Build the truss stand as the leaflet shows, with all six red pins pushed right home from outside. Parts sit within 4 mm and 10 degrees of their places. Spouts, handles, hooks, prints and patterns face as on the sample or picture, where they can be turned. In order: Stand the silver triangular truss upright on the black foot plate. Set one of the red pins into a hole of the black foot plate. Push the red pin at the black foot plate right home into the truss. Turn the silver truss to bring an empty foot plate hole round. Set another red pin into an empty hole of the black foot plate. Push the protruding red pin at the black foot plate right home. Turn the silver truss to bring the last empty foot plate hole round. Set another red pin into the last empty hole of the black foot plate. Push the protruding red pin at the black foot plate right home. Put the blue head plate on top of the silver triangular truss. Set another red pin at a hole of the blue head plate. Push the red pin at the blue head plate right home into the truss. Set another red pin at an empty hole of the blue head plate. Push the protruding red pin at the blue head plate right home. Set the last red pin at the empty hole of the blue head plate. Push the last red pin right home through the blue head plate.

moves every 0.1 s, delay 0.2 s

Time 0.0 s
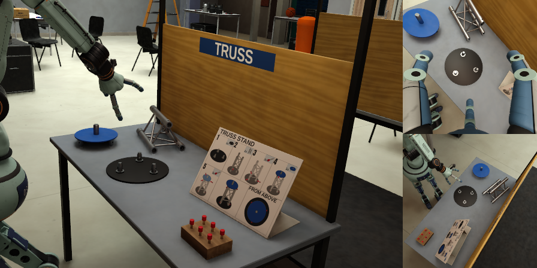C519 R430611645526576560584512448142t500418647i571541647m429541647e357506577

hold
B501502503
B503506509
B506511519
B509517528
B512522537
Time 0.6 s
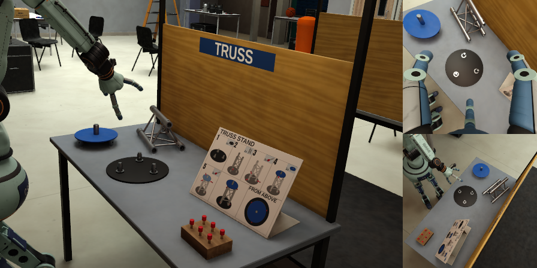C519 R429611650525576561586512450142t500418647i571541647m429541647e357506580

B513527544
B515531551
B516533555
B517535558
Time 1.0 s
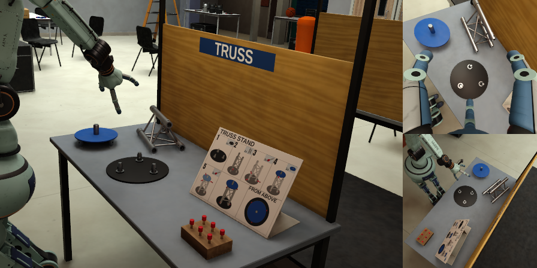C519 R422611669518576563591512460142t500418647i571541647m429541647e358506590

B518537561
B518537561
B517536560
B516534557
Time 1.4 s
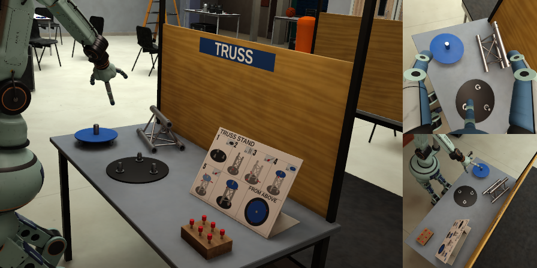C519 R405611702505576565597512479142t500418647i571541647m429541647e358506613

B516532553
B515529548
B512524540
B509519533
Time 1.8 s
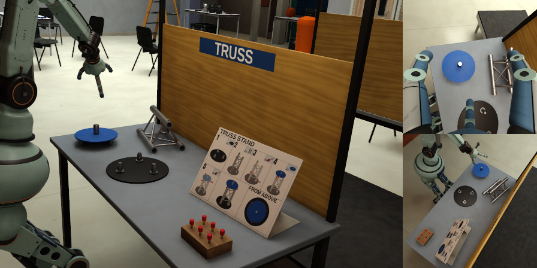C519 R386612726494576565599512495142t500418647i571541647m429541647e354506630

B507514523
B505509514
hold
hold
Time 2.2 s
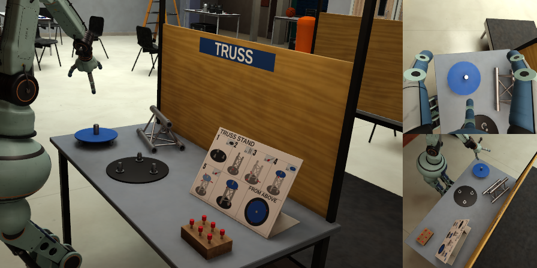C519 R376611735490576565599512502142t500418647i571541647m429541647e352506637

hold
hold
hold
hold
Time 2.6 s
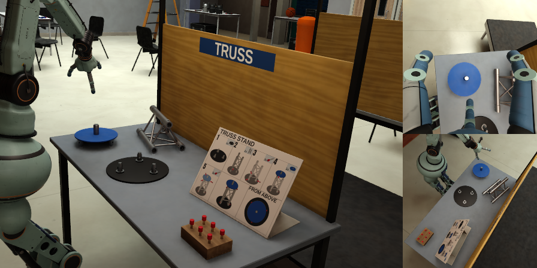C519 R376611735489576565599512503142t500418647i571541647m429541647e352506638

hold
R500500500500499500500
R501501499500495500500
R502503498499490500500
R503506496498481501500
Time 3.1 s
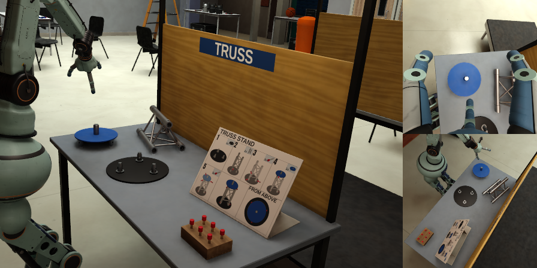C519 R376611735489576564599512503142t500418647i571541647m429541647e352506638

R504508495497473502500
R506510493497467502500
R507510491497464502500
R508511490497462503500
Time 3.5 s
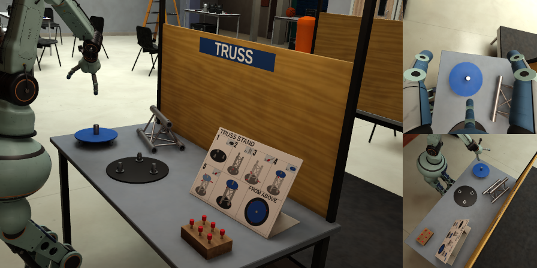C519 R376614734471577557595514530142t500418647i571541647m429541647e357508644

R508512490497462504500
R508512490497462504500
R508511491497463504500
R508511491496463504500
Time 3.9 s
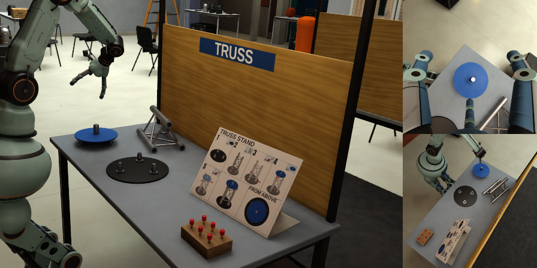C519 R379619728440576524557520579142t500418647i571541647m429541647e373519662

R508512491496463505500
R509512491496462505500
R509512492496463505500
R510512492495463506500
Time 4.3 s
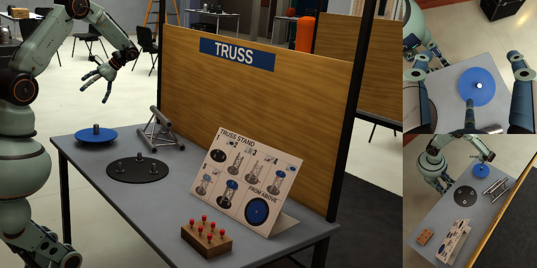C519 R382623723432573489511526596142t500418647i571541647m429541647e380529673

R510512493494463506500
R510512494494462506500
R509511495494463506500
R510511496493463507500
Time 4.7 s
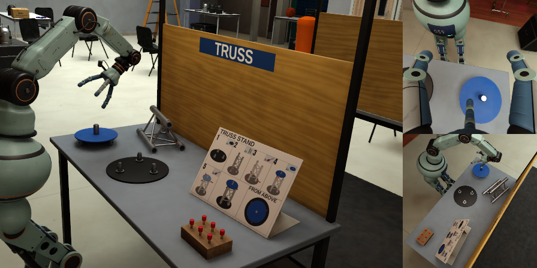C519 R388628718447563444450531581142t500418647i571541647m429541647e381547690

R511511497492463507500
R512511499492463507500
R512511500491463507500
R512510501490464508500
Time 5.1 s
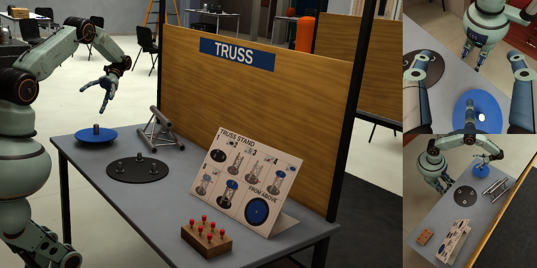C519 R393632716475553419416530545142t500418647i571541647m429541647e377555698

R513510502490464508500
R514510504490464508500
R515510505489464508500
R515510506488464509500
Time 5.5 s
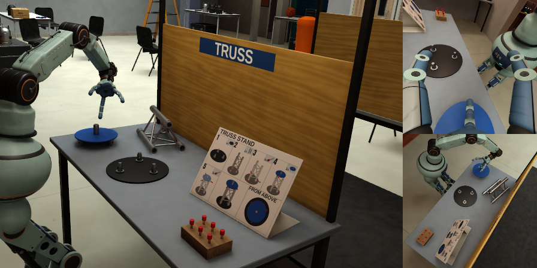C519 R400636716517540410403520491142t500418647i571541647m429541647e369560704

R516510507487464509500
R517510508487465509500
R517510509487465509500
R518509509486465509500
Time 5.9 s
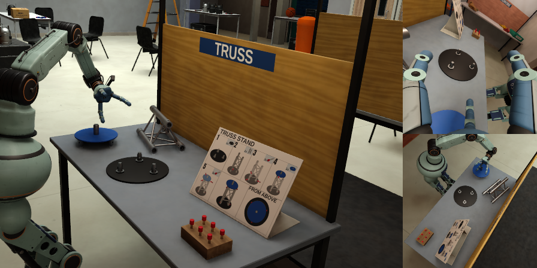C519 R409640719562529427424498435142t500418647i571541647m429541647e361559706

R518509510485465509500
R518509510485466509500
R519509511485466510500
R520509512485466510500
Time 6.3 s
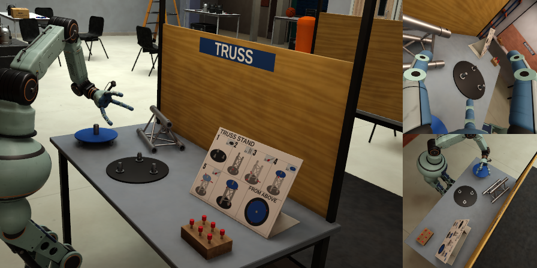C519 R417644724586526455461476411142t500418647i571541647m429541647e359554704

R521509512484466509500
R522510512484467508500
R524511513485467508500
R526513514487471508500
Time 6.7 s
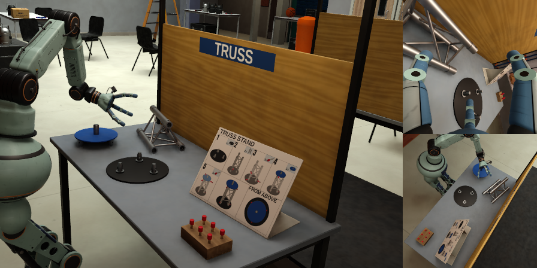C519 R427649731594535500519449416142t500418647i571541647m429541647e366545697

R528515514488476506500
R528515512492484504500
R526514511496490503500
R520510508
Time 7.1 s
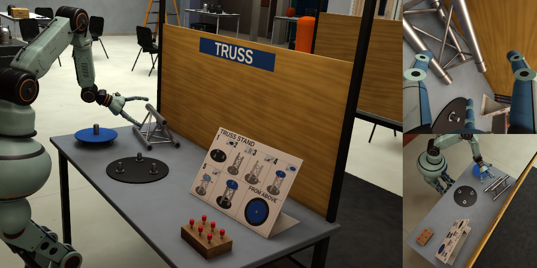C519 R436655737585546526552440439142t500418647i571541647m429541647e374544692

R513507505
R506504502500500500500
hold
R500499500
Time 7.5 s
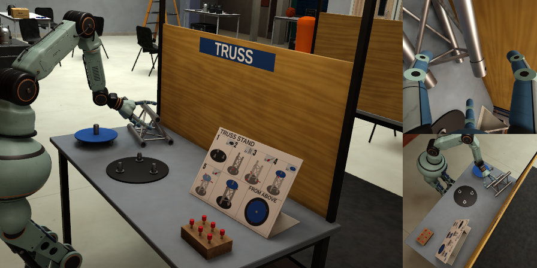C519 R445660740581550531559439447142t500418647i571541647m429541647e380547692

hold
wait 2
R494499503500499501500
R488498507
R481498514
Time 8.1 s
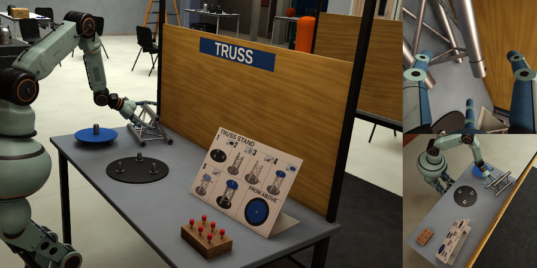C519 R445660741581550531559439447142t500418647i571541647m429541647e380547692

R477499522500499501500
R475500527
R477500527499500500500
R483501522499501500500
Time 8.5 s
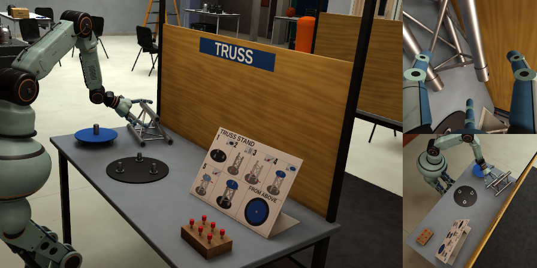C519 R437659748579551533560440448142t500418647i571541647m429541647e374548695

R490501515
R495501507
hold
R500500500
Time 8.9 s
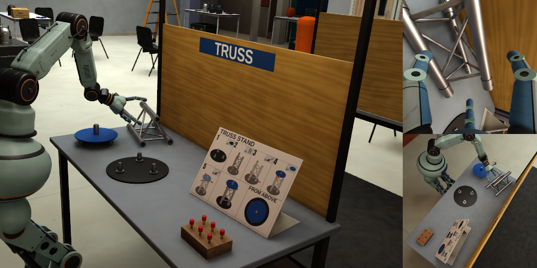C519 R430659757580551531560439448142t500418647i571541647m429541647e370550698

hold
hold
R504502502t500505500i496498500m504498500
R509505504
R515510506500501499500t500505500i496498500m504498500
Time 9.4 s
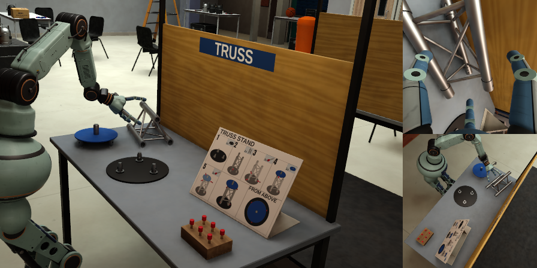C519 R430660757580551532560439448142t500418647i571541647m429541647e370550699

R519513507t500503500i497498500m504498500
R521513508t500503500i496498500m504498500
R520512508t500503500i497498500m503498500
R519512507t500503500i497498500m503498500
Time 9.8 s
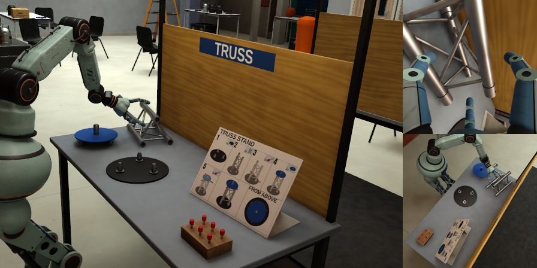C519 R437664760581551531559439447134t500425647i565538647m435538647e374557701

R517511507t500503500i497498500m503498500
R516510507t500503500i497498500m503498500
R514509505t500503500i497498500m503498500
R511507504t500503500i497498500m503498500
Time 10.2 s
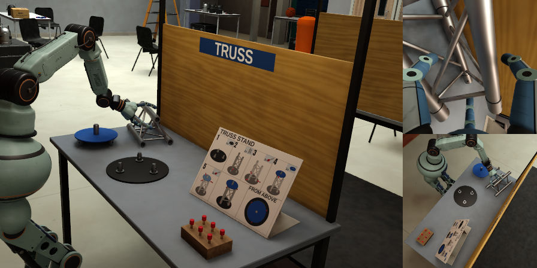C519 R445669763581551531559439447125t500429647i561535647m439535647e379563702

R507505503t500503500i497498500m503498500
Rt500497500i497498500m503498500
Ri497498500m503498500
Ri497498500m503498500
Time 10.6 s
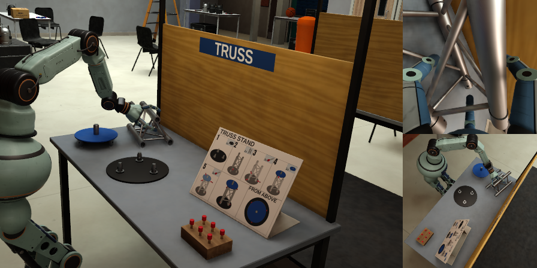C519 R449672764580551531559439447118t500432647i558533647m442533647e380566702

Ri497498500m503498500
Ri497498500m503498500
Ri496498500m504498500
hold
Ri496498500m504498500
Ri496498500m504498500
Ri496498500m504498500
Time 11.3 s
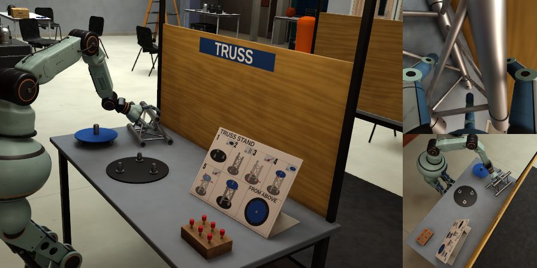C519 R450672764580551531559439447110t500428647i551529647m449529647e380566702

Ri496498500m504498500
Ri496498500m504498500
Ri496498500m504498500
Ri496498500m504498500
Ri496498500m504498500
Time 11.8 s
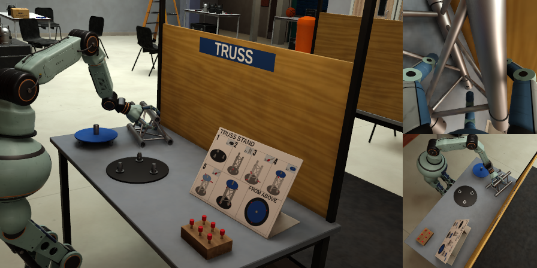C519 R450672764580551531559439447103t500428647i546527647m454527647e380566702

Ri496498500m504497500
Ri496497500m504497500
Ri496497500m504497500
Rt500503500i500499500m501500500
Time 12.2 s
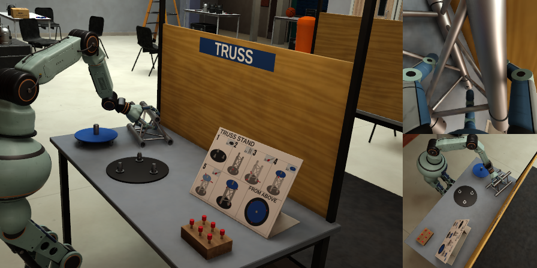C519 R450672764580551531559439447095t500428647i541524647m459524647e380566702

Rt500519500i489494498m511494498
Rt500532499i474485492m526485492
Rt500541494i460478482m539477482
Rt500534493i461478480m539478480
Ri464480483m534480484
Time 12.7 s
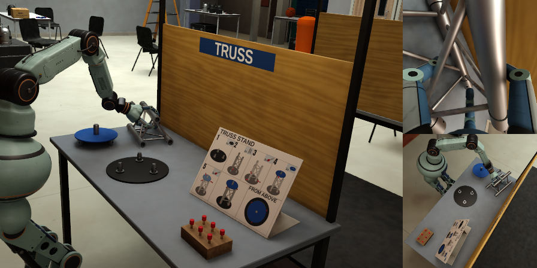C519 R450672764580551531559439447075t500444647i536520645m465520645e381566702

Rt500526496i468481487m530481488
Ri469481488
Rm529482489
hold
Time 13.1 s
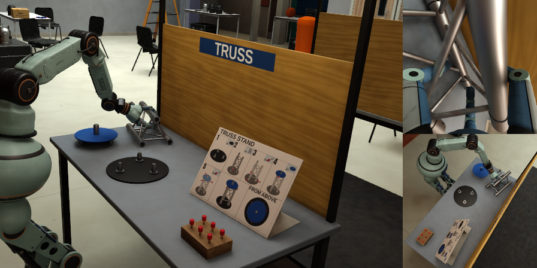C519 R449672764581549531558438447062t500452645i530518641m471518641e380567702

hold
hold
hold
R501496500
R501491500t500524497i468482488
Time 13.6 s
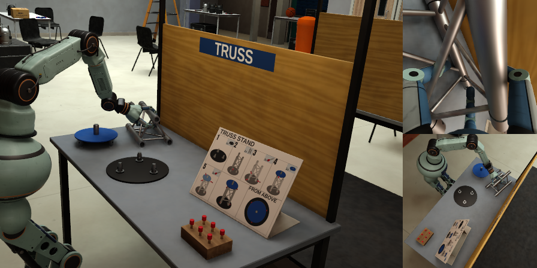C519 R449672764581549531558438447062t500453645i531518642m471518641e380567702

R501482500
R500473500
R499470500
R498470499t500525496i467483487m530483489
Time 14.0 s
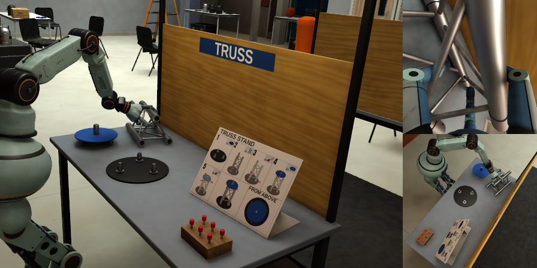C519 R450668765581550531558438448062t500452645i531518642m471518641e380562701

R499476499
R499484500
R499493500
hold
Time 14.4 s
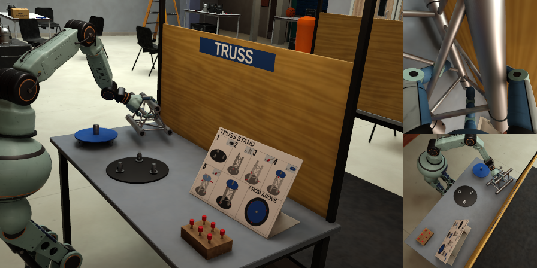C519 R450658764581550531558438448062t500453644i531518642m471518641e378555698

hold
R499497499
R499497499502500501500
hold
R499496496503501501500t500524496i466484486
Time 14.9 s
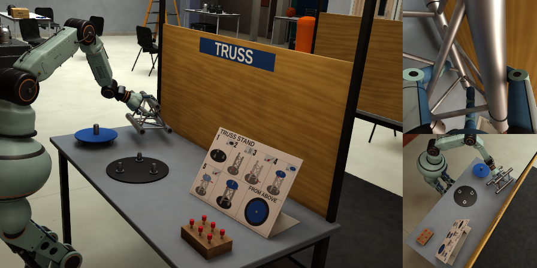C519 R450657765581550530558438448062t500453644i531518642m471518641e378555698

R498495490506504500500
R497492481510508499500
R496489470514512498500
R495487459519517496500
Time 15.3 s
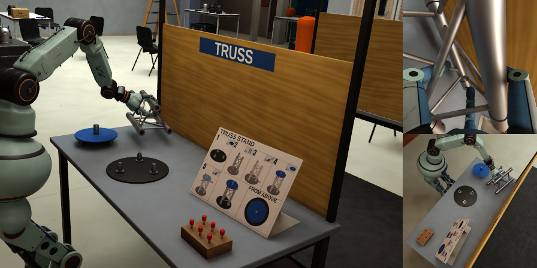C519 R449656763582549530557439444062t500453644i530518642m471518641e378554697

R494486449523520494500
R494484444526521493500i467484487m531484490
R494484443526521493500
R494484441527521493500
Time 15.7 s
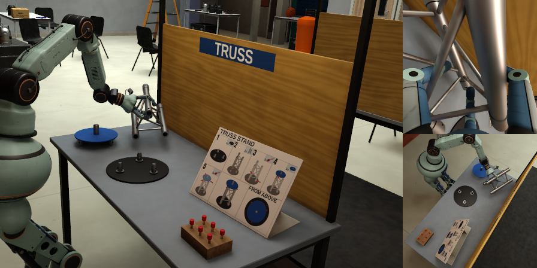C519 R447651743592534519533457416061t500453644i530518642m471518641e376550696

R494485439527520492500
R495486440526519491500t500522497i466485487m532482488
R494486439527520490500
R494486439527520490500
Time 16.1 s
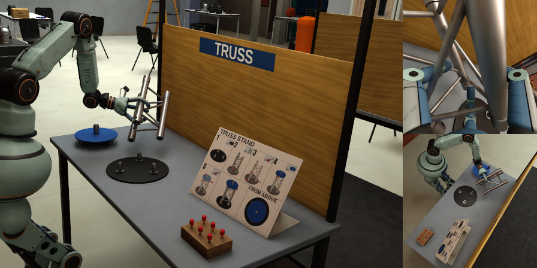C519 R445644717598519501503490401062t500454644i530519642m470520642e376548694

R494488440527519489500
R494491439528519488500
R494495440527519488500
R495501444525518489500
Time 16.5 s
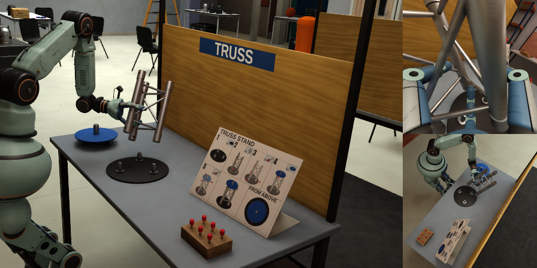C519 R442639694598508482480524405062t500454644i530519642m470520642e378548693

R495509450523517490500
R495517458519514491500
R496522471513510493500
R497523482508507496500
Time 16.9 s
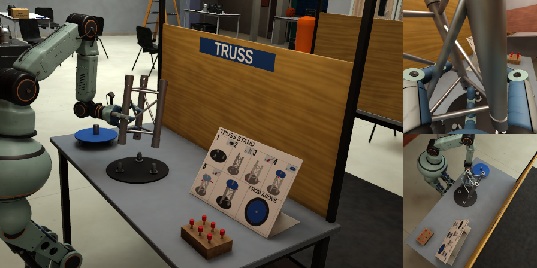C519 R439640669591504459466560428062t500455644i530520642m470520642e383551692

R498520492505504498500
R499514498
R499508500t500520497i466484486m533483488
R499503500
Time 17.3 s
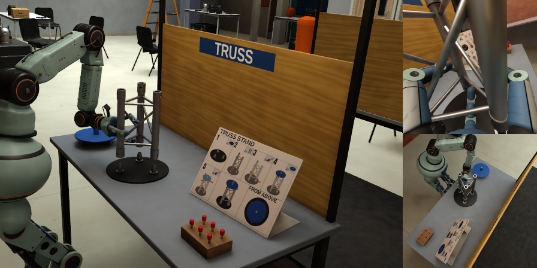C519 R438650660587503450463571440062t500455644i530521642m470520642e388562695

R500500499
hold
hold
hold
